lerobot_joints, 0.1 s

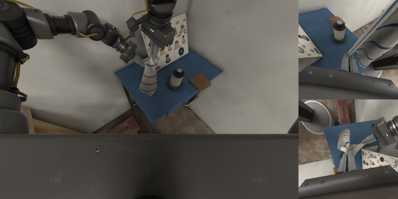R joints 141 2 -123 107 -42 33 -113, 473 -19 1161, 12 8 -99, 75 65 14, 3. L joints 100 24 -117 84 -25 40 -115, 572 40 1020, -19 -72 -67, -97 25 0, 2. Torso joints 760. Base. Head 0 62. Camera 115 0 1437, 47 0 -88, 0 -100 0
{"right_j1.pos": 141.2, "right_j2.pos": 1.9, "right_j3.pos": -123.4, "right_j4.pos": 106.9, "right_j5.pos": -42.3, "right_j6.pos": 32.8, "right_j7.pos": -113.0, "right_grip.pos": 3, "left_j1.pos": 99.8, "left_j2.pos": 24.4, "left_j3.pos": -116.8, "left_j4.pos": 83.8, "left_j5.pos": -24.7, "left_j6.pos": 40.4, "left_j7.pos": -114.5, "left_grip.pos": 2, "t1.pos": 760.0, "forward.pos": 0.0, "left.pos": 0.0, "turn_left.pos": 0.0, "pan.pos": -0.1, "tilt.pos": 61.9}

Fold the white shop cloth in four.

{"right_j1.pos": 141.2, "right_j2.pos": 1.9, "right_j3.pos": -123.4, "right_j4.pos": 106.9, "right_j5.pos": -42.3, "right_j6.pos": 32.9, "right_j7.pos": -113.0, "right_grip.pos": 5, "left_j1.pos": 99.5, "left_j2.pos": 24.2, "left_j3.pos": -117.1, "left_j4.pos": 83.0, "left_j5.pos": -24.6, "left_j6.pos": 40.7, "left_j7.pos": -115.0, "left_grip.pos": 0, "t1.pos": 760.0, "forward.pos": 0.0, "left.pos": 0.0, "turn_left.pos": 0.0, "pan.pos": 0.0, "tilt.pos": 61.9}
